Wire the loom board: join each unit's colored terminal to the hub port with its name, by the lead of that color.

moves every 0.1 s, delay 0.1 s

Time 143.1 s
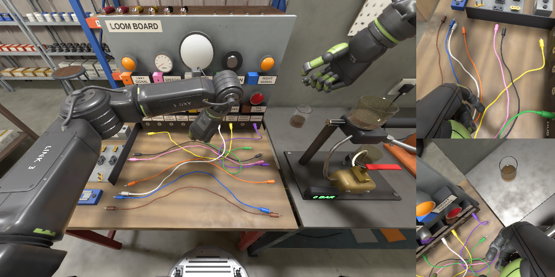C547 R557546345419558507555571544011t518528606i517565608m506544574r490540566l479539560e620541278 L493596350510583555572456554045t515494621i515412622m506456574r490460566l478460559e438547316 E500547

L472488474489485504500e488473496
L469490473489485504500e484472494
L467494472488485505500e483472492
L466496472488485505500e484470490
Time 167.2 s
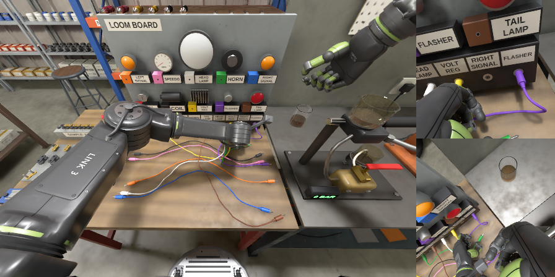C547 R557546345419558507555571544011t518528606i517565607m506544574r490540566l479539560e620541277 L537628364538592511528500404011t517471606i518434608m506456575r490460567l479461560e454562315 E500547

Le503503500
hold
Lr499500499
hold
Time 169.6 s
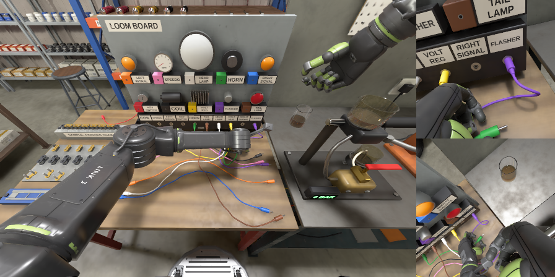C547 R557546345419558507555571544011t518528606i517565608m506544574r490540566l479539560e620541277 L540634362537592508522500402011t517471606i518434608m506456575r490460566l478461560e454574313 E500547

L499504499e501510497
L499504499l501499500e502510497
L499504499e502510497
L499499499e502499500
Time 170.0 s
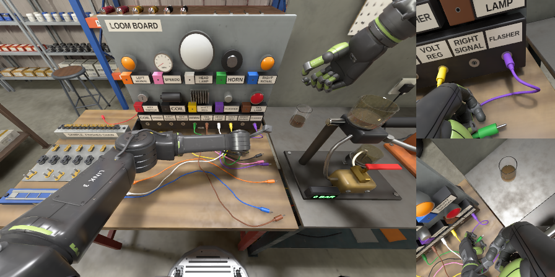C547 R557546345419558507555571544011t518528606i517565607m506544574r490540566l479539560e620541278 L540635363538592509521500402011t517471606i518435607m506456575r490460566l479461559e454578312 E500547

Lt500501501
hold
hold
Ll501500500
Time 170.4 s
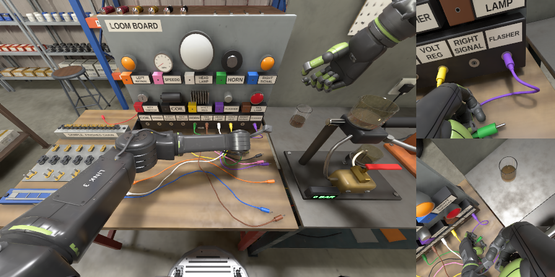C547 R557546345419558507555571544011t518528606i517565608m506544574r490540566l479539560e620541277 L540635362538592508522500402011t517471606i518434608m506456575r490460566l479460559e454577312 E500547

hold
Lt500495500i500505500l500501500
hold
Li500505500
Li501505500
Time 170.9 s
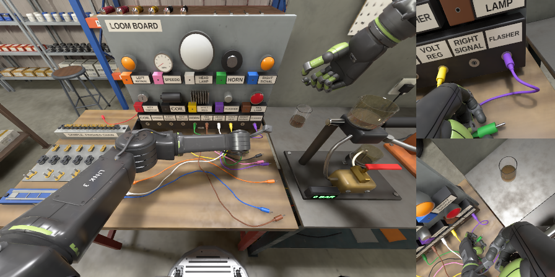C547 R557546345419558507555571544011t518528606i517565607m506544574r490540566l479539560e620541277 L540635362537592508522500402005t518468606i518438608m506457574r490460566l479461559e454577312 E500547

Li501505500
Lt500498500i501505500
Lt500500499i500502499
L499500499t500497498i500504498m500500498r500500499l500499499
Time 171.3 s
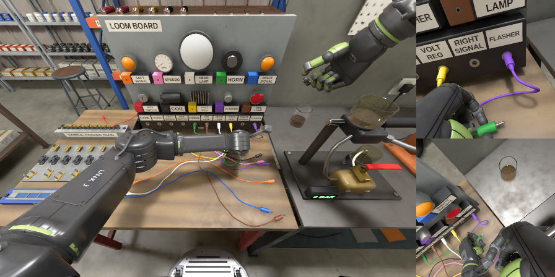C547 R557546345419558507555571544011t518528606i517565607m506544574r490540566l479539560e620541277 L540635363537592508522500402002t518467607i519442608m506457574r490460566l479461559e454577312 E500547

Lt501495498i501506497m500500497r500500497l501500497
Li501505498m500500497l501500497
Li501505498m500500497r500500497l501499497
Lt500494498i501506498m500500497r500500497l501499497
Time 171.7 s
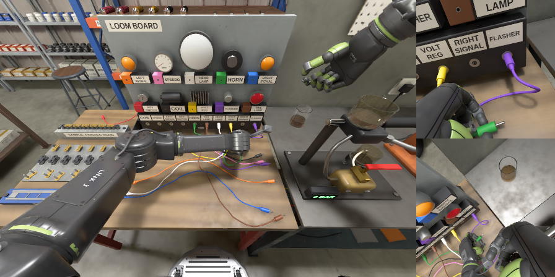C547 R557546345419558507555571544011t518528606i517565607m506544574r490540566l479539560e620541277 L540635363537592509522500402001t518466606i519443608m506456571r490460563l479461557e454577312 E500547

Li501506497m500500497
Lm500500497r500499497l500500498
Lt501493497i501507497m500500497l500500498
L499497498t501491496i501509496m500500497r500499497
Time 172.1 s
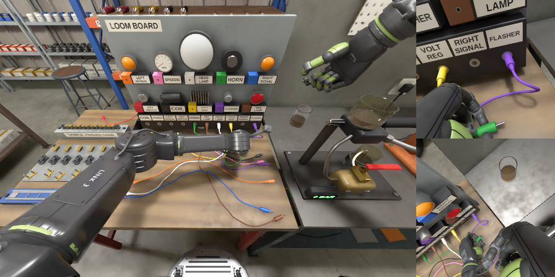C547 R557546345419558507555571544011t518528606i517565608m506544574r490540566l479539560e620541277 L540635363537592508522500402001t518466606i519444608m506456567r490460560l479460554e454577312 E500547

L499490496t501486493i502513492r500499498l500499499
L498480495t501487494i502512493m500499498r500499498l500499499
L496470492t501492496i501508495m500499498l500499499
L494463490500498499500t501493497i499507496r500499499l500499499
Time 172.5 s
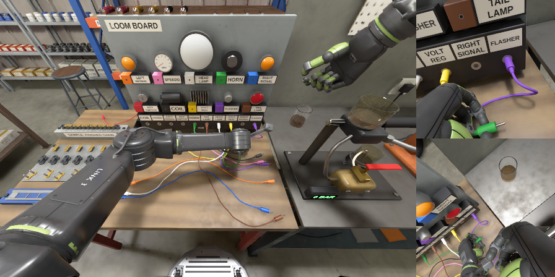C547 R557546345419558507555571544011t518528606i517565607m506544574r490540566l479539560e620541277 L539628360538592508522500402000t517465606i521444608m506456564r490458557l478459552e451573313 E500547

L491460490500491497500i499508496m500499499
L489460489500485495500t502491496i502509495r500499499
L487461489500483493500t502489495i502511494
L485462490500483493500t502487493i502512492
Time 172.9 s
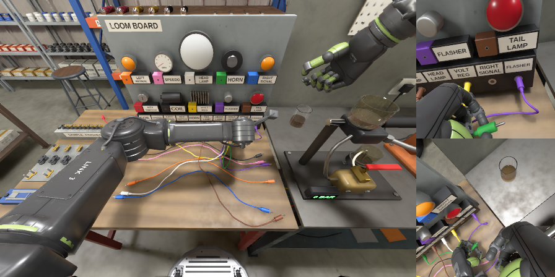C547 R557546345419558507555571544011t518528606i517565607m506544574r490540566l479539560e620541277 L536613357541590515536499407001t517465606i519444608m506455563r490458556l478458551e448566315 E500547

L484463490500482494500t502486492i502514491
L483463491500482494500t502485492i503515491e499483502
L482465492500482493500i503515490e498472503
Re500501500 L482467493500482493500e497466502
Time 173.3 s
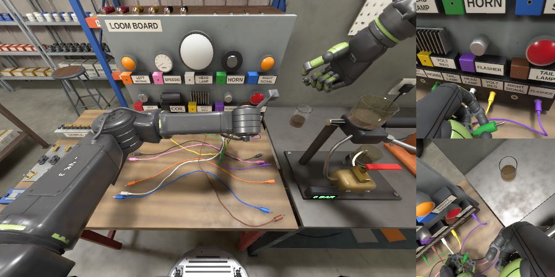C547 R557546345419558507555571544011t518528606i517565608m506544574r490540566l479539560e620542277 L529597354544586527559494420000t517465605i519444608m506455563r490457556l478458551e446558316 E500547

L482470494499482494500e499465500
L482469496499482494500e499465499
L482476498499482494500i503514491e499467497
R499499499 L484476500500482493500t502489495i502511493e500468496
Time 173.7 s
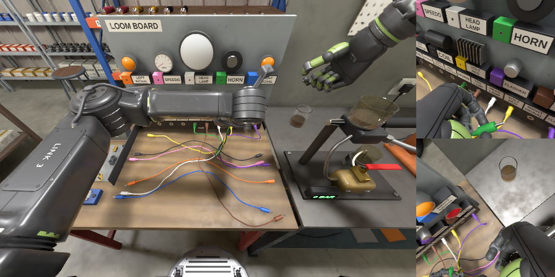C547 R557547345419558507555571544011t518528606i517565608m506544574r490540566l479539560e621541277 L522585353544581538578487438000t517465606i519444608m506455563r490457556l478458551e445544316 E500547

L485480503500482494500t502491497i502509495m500500499r499499499l500500499e502469494
L487481505500482494500t502493497i502507496e504470493
L488485508500482494500e506480495
L489487511500482493500e507483495
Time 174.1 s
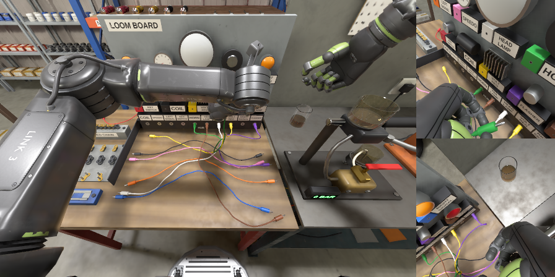C547 R557546345419558507555571544011t518528606i517565608m506544574r490540566l479539560e620541277 L516576355539577550590479462001t517465606i520444608m506455562r489457555l478458550e446531313 E500547

L491490514500482493500e509485495
L493491516500482494500e512493497
L495493518500483494500e514503500
L496496519500485495500e514508501
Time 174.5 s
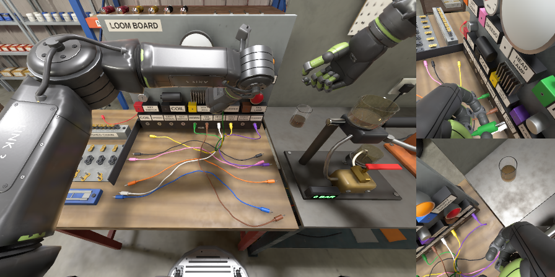C547 R557546345419558507555571544011t518528606i517565608m506544574r490540566l479539560e620541277 L512572363532573560595470487001t517465606i520444608m506455562r489457555l478458550e450528312 E500547

L497497522500490496500e513510502
L498497523500495498500e512510502
L498498521500498499500e510505500
L499499514e509503500
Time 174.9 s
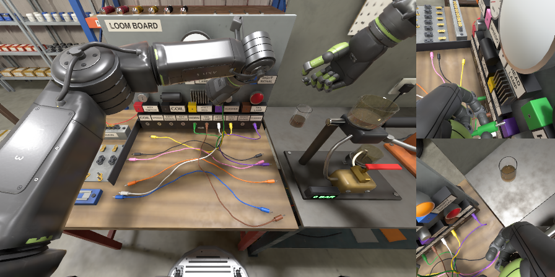C547 R557546345419558507555571544011t518528606i517565608m506544574r490540566l479539560e620541277 L511571374527572564594466500001t517465606i520444608m506455562r489457555l478458550e454531312 E500547

L499498506
L499499501
hold
hold
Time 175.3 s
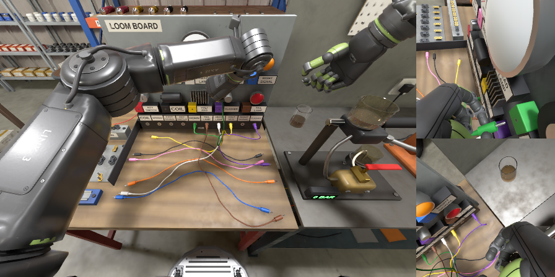C547 R557546345419558507555571544011t518528606i517565608m506544574r490540566l479539560e620541277 L511571376527572564594466499001t517465606i520444608m506455562r489457555l478458550e455532312 E500547

hold
hold
hold
hold
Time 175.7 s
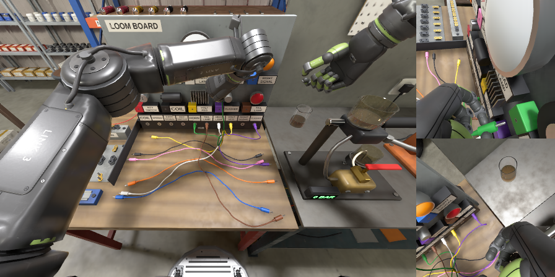C547 R557546345419558507555571544011t518528606i517565608m506544574r490540566l479539560e620541277 L511571376527572564594466499001t517465606i520444608m506455562r489457555l478458550e455532312 E500547

hold
hold
L498499499
L498500501
L499501503
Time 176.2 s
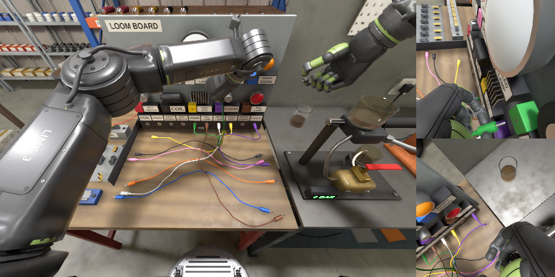C547 R557546345419558507555571544011t518528606i517565608m506544574r490540566l479539560e620541277 L511571376527572564594466499001t517465606i520444608m506455562r489457555l478458550e455532312 E500547

L500501504
L499501504
L499501503
L499501503
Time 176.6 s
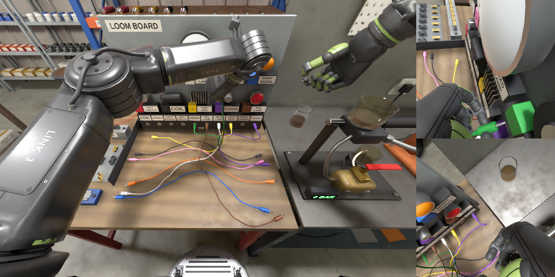C547 R557546345419558507555571544011t518528606i517565608m506544574r490540566l479539560e620541277 L511572378527572564594466499001t517465606i520444608m506455562r489457555l478458550e456533312 E500547

L499500502
L499499501
L499498501
L498498502
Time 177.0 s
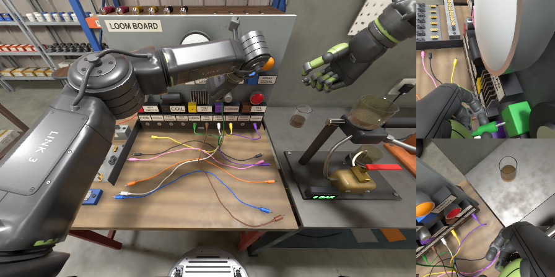C547 R557546345419558507555571544011t518528606i517565608m506544574r490540566l479539560e620541277 L512573380527572564594466499001t517465606i520444608m506455562r489457555l478458550e457533312 E500547

L498498503
L499497502
L499495500
L498493499t503491496i501510494m500500501l501500501
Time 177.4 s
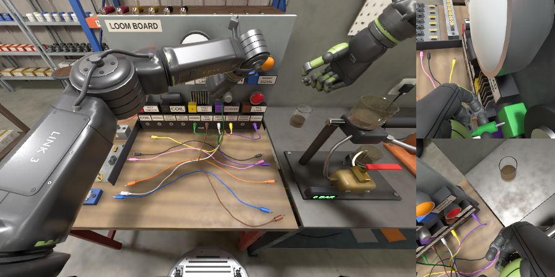C547 R557546345419558507555571544011t518528606i517565608m506544574r490540566l479539560e620541277 L512572381527572564594466499001t517465606i520444608m506455562r489457555l478458550e458533312 E500547

L498493499500499499500t503490495i501511493
L498493500t503488495i501513492
L499492501t503487494i500514491
L499492502t503486493i501515490
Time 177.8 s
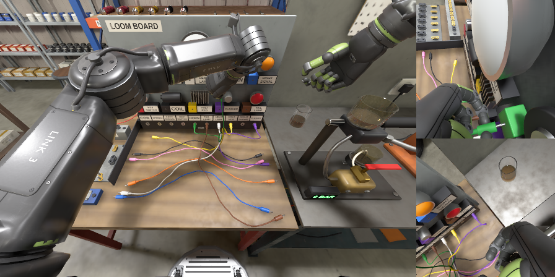C547 R557546345419558507555571544011t518528606i517565608m506544574r490540566l479539560e621541277 L511571381527572563594465500001t517465606i519444608m506455563r489457555l478458551e458532312 E500547

L498494503501499500500t504485492
L499499499500500500500
hold
L498499500
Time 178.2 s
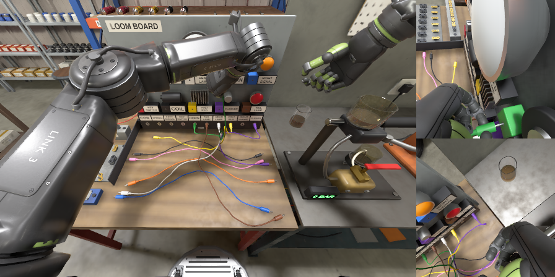C547 R557546345419558507555571544011t518528606i517565608m506544574r490540566l479539560e620541278 L512571381527573563594465500000t518465606i519444608m506455563r489457555l478458551e458532312 E500547

hold
hold
hold
hold
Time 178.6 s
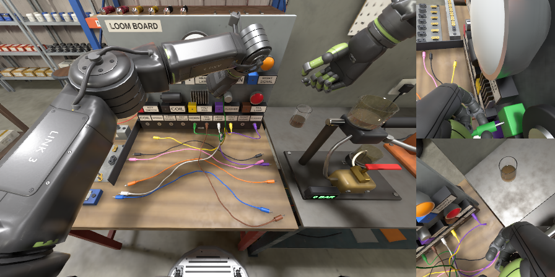C547 R557546345419558507555571544011t518528606i517565608m506544574r490540566l479539560e620541277 L512571380527573563594465500000t518465606i519444608m506455563r489457555l478458551e458532312 E500547

L498496501
L497495502
L497494503
L497494504
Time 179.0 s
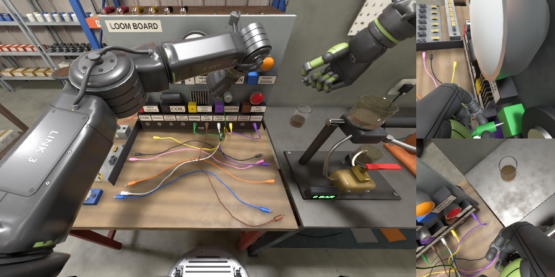C547 R557546345419558508555571544011t518528606i517565608m506544574r490540566l479539560e620541278 L512570381527573563594465500000t517464606i519444608m506455563r489457555l478458551e458532312 E500547

L497495504
L499500499
hold
hold
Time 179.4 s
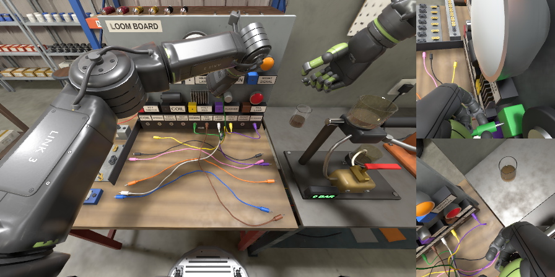C547 R557547345419558507555571544011t518528606i517565608m506544574r490540566l479539560e620541277 L512571380527573563594465500000t518465606i519444608m506455563r489457555l478458551e458532312 E500547

hold
hold
hold
hold
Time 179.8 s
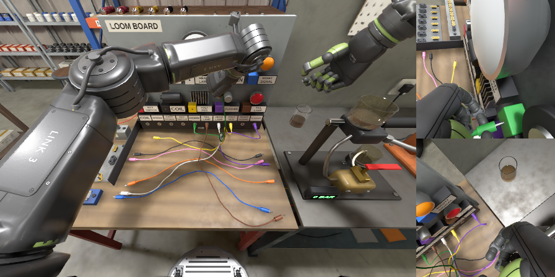C547 R557546345419558507555571544011t518528606i517565608m506544574r490540566l479539560e620541277 L512571380527573563594465500000t518465606i519444608m506455563r489457555l478458551e458532312 E500547

L498497497
L498497495
L498498494
L499500494t501489495i502512493m500500499
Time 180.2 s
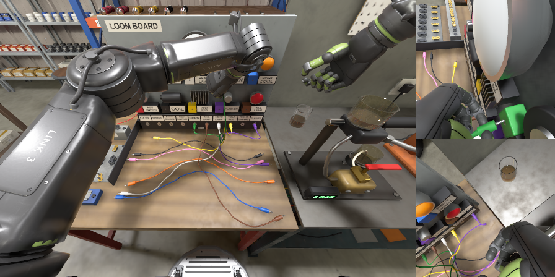C547 R557546345419558507555571544011t518528606i517565608m506544574r490540566l479539560e620541277 L512570379527573563594465500000t519465606i519444608m506455563r489457555l478458551e457532312 E500547

L499500496t500494498i501508496
hold
hold
hold
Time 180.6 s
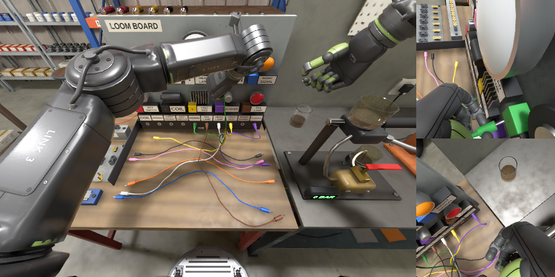C547 R557546345419558507555571544011t518528606i517565608m506544574r490540566l479539560e620541277 L512571378527573563594465500001t518466607i518444608m506455562r489457555l478458551e457532312 E500547

L499500499
L499501499
L500502499
L500503499
L500502500
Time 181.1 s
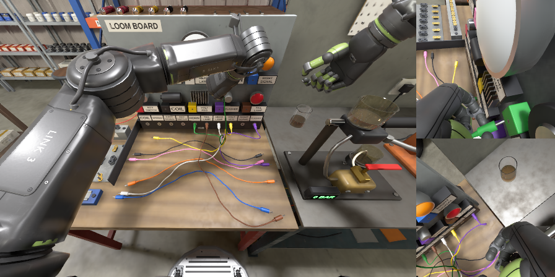C547 R557546345419558507555571544011t518528606i517565608m506544574r490540566l479539560e620541277 L512572379527573563594465500001t518466607i518444608m506455562r489457555l478458551e457533312 E500547

L499500500
L499499501
L498498502
L498498502
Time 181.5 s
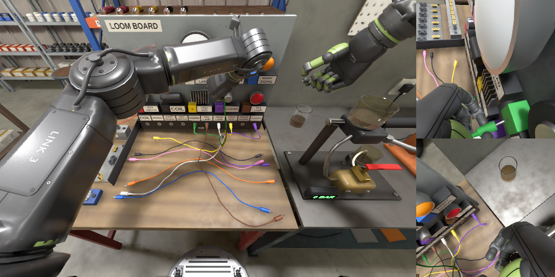C547 R557546345419558507555571544011t518528606i517565608m506544574r490540566l479539560e620541277 L512572380527573563594465500001t518466607i518444608m506455562r489457555l478458551e458533312 E500547

L499498502
L499497501
L498495499
L498494498
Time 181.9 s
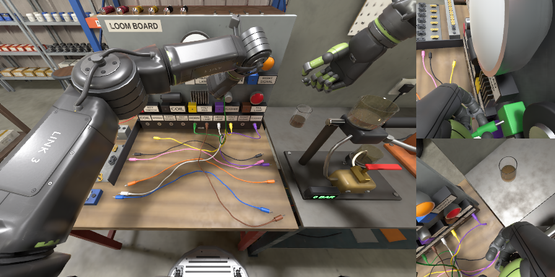C547 R557546345419558507555571544011t518528606i517565608m506544574r490540566l479539560e620541277 L512572381527573563594465500001t518466607i518444608m506455562r489457555l478458551e458533312 E500547

L497494499
L497493499
L497493500t501492496i502509495m500500501
L498494500t501490495i502510494
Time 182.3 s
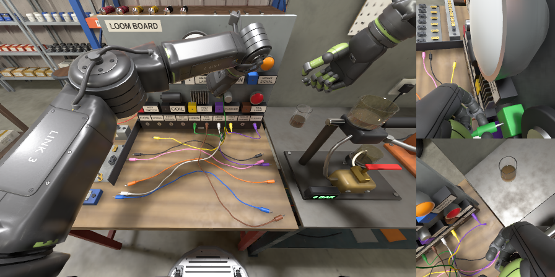C547 R557546345419558507555571544011t518528606i517565608m506544574r490540566l479539560e620541277 L512570381527573563594465500001t518466607i518444608m506455562r489457555l478458551e458532312 E500547

L499496501t501489494i502512493
Lt502487493i503513492
L499498501t502486493i501515490
L500498498t503485491i499517488
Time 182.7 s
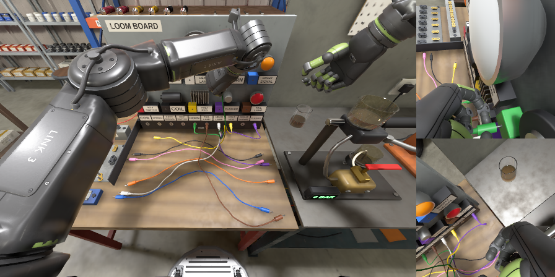C547 R557546345419558507555571544011t518528606i517565608m506544574r490540566l479539560e621541277 L511569381527573563594465501000t516464606i521443609m506455563r489457556l478458551e459532312 E500547

hold
hold
hold
hold
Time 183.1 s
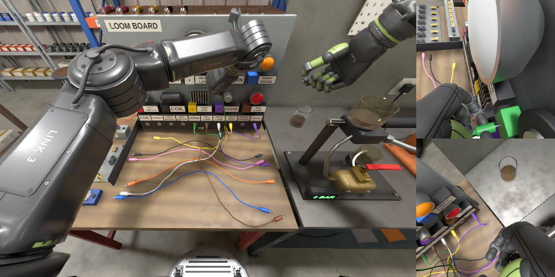C547 R557546345419558507555571544011t518528606i517565608m506544574r490540566l479539560e620541277 L511569381527573563594465500000t517464606i519443609m506455563r489457556l478458551e458532312 E500547

hold
L499498500t503483490i504518488
L499497504t503482490
L498498508t503484491i504517488
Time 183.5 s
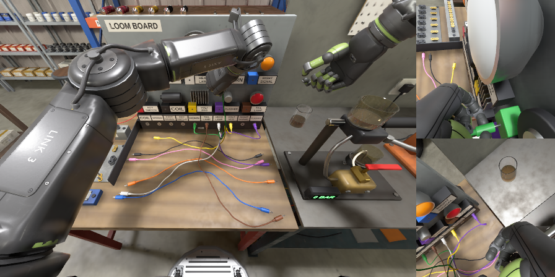C547 R557546345419558507555571544011t518528606i517565608m506544574r490540566l479539560e621541277 L512569382527573563594465500000t516464605i518443609m506455563r489457556l478458551e459532312 E500547

L498498510t503482490i504519487
L498498509
L498498508
L499498507
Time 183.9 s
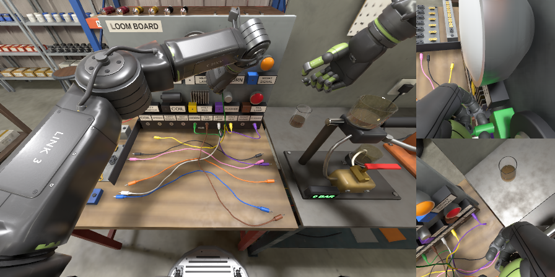C547 R557546345419558508555571544011t518528606i517565608m506544574r490540566l479539560e620541278 L512569385527573563594465500000t515464605i519443609m506455563r489457556l478458551e461532312 E500547

L499498506
L498498507
L498499508
L498499509
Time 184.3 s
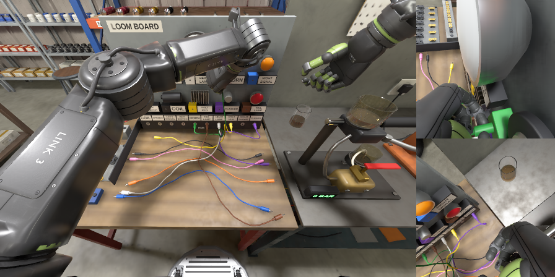C547 R557546345419558508555571544011t518528606i517565608m506544574r490540566l479539560e621541279 L512569386527573563594465501000t515464605i518443609m506455563r489457556l478458551e462533313 E500547

hold
hold
hold
L498499504t505484492i504517489r500500501
L498499501t504492496i502509493m500501504r500500503l501501503
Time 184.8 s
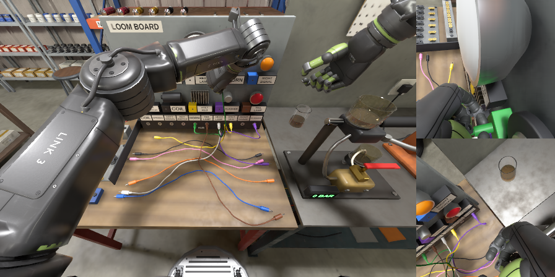C547 R557546345419558508555571544011t518528606i517565608m506544574r490540566l479539560e621541279 L512569386527573563594465500000t515464605i518443609m506455563r489457556l478458551e462533313 E500547

L498499500t503502502i500498498m500502507r501504506l501503505
L498498500t502506501i499493499m500501506r501503508l501502507
L498497494t502507502i499493500m500500504r500502507
L498498486t501505501m500500503r500500506l500500503
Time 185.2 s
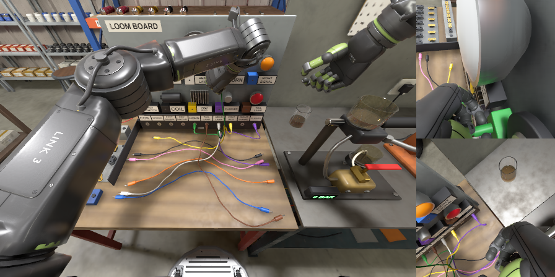C547 R557547345419558507555571544011t518528606i517565608m506544574r490540566l479539560e620541277 L511569384527573563594465500007t517469606i518437607m506456570r490460564l479461558e460532311 E500547

L497498481t501501500i500499500m500500503r500500504l500500502
L497497481
L498498488i500501500m500500502r500499500
L499499495m500500502r500500499
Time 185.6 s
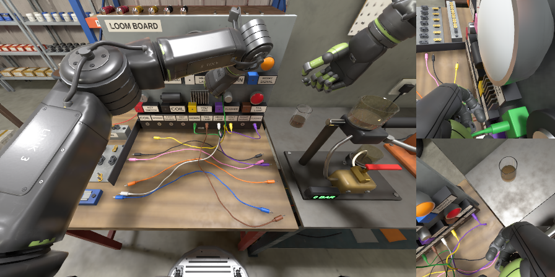C547 R557546345419558507555571544011t518528606i517565608m506544574r490540566l479539560e621541277 L511568377527572563594465500009t518470606i518436607m506456573r490460567l479461560e456530312 E500547

hold
hold
hold
hold
Lt500495500i501505500
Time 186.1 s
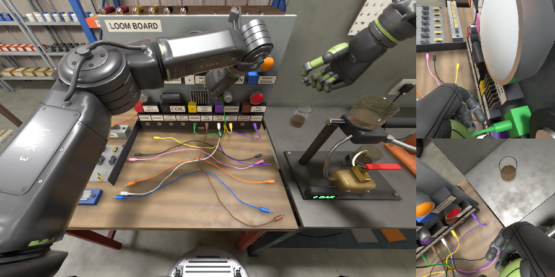C547 R557546345419558507555571544011t518528606i517565608m506544574r490540566l479539560e620541277 L511568377527573563594465500009t518470606i518436608m506457574r490460566l479461560e456530312 E500547

hold
Li501505500
Li500505500
Lt500499500
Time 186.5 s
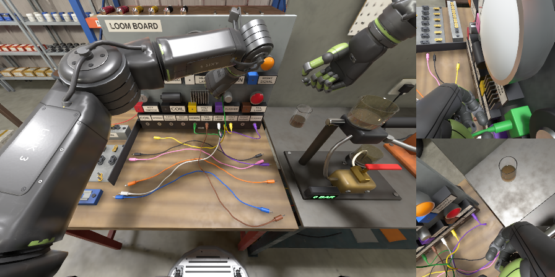C547 R557546345419558507555571544011t518528606i517565608m506544574r490540566l479539560e620541277 L511568377527573563594465500001t518465606i519442608m506457574r490460566l479461560e456530312 E500547

Lt500498500
Lt500497500
Lt500501499i500501499
Lt500498498i501505498m500500499r500500498l500500498
Lt500500499i500501499m499500500r500500499l500500499
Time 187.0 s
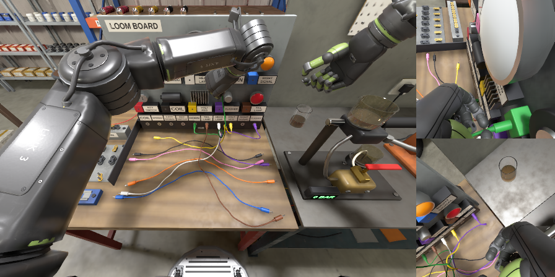C547 R557546345419558507555571544011t518528606i517565608m506544574r490540566l479539560e620541277 L511568377527573563594465500000t518464606i519445607m506457574r490460566l479461559e456530312 E500547

Lt500496498i500503498m500500498r500499498l500500499
Lt500497499i500502499m500500497r500500498l500500498
Lr500500497
Lt499501502i499497502m500500502r500500502l500500502
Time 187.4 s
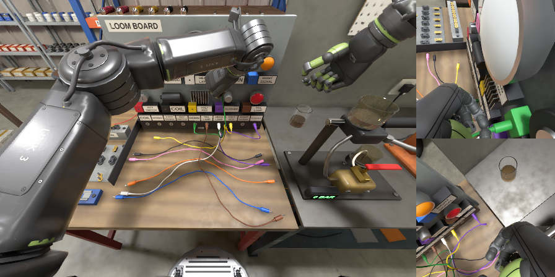C547 R557546345419558507555571544011t518528606i517565608m506544574r490540566l479539560e620541277 L511568377527573563594465500000t518461604i519448606m506457571r490460564l478461557e456530312 E500547

Lm500500502r500500502l500500502
L499499502t500501502m500500502
L499499507m500500501r500500501
L499499509m500500501
